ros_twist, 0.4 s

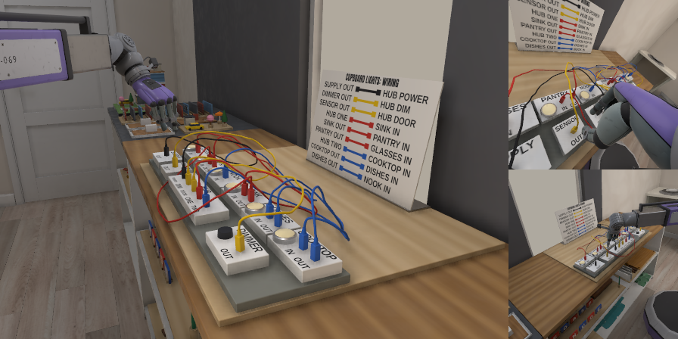R 579 342 1003, 16 6 -98, 34 -94 0, 10, tips 15 27 122, 15 67 123, 7 36 87, -9 31 78, -18 32 70. Base. Camera 205 -663 1212, 51 81 -30, 84 -54 -1

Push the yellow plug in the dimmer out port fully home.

twist: {linear: {x: 0.001, y: 0.000, z: -0.001}, angular: {x: 0.00, y: 0.01, z: 0.00}}
gripper: {position: 0.010}
thumb: {thumb_x: 0.000, thumb_y: 0.000, thumb_z: 0.000}
index: {index_x: 0.000, index_y: 0.000, index_z: 0.000}
middle: {middle_x: 0.000, middle_y: 0.000, middle_z: 0.000}
ring: {ring_x: 0.000, ring_y: 0.000, ring_z: 0.000}
little: {little_x: 0.000, little_y: 0.000, little_z: 0.000}
cmd_vel: {linear: {x: -0.108, y: 0.014}, angular: {z: 0.000}}
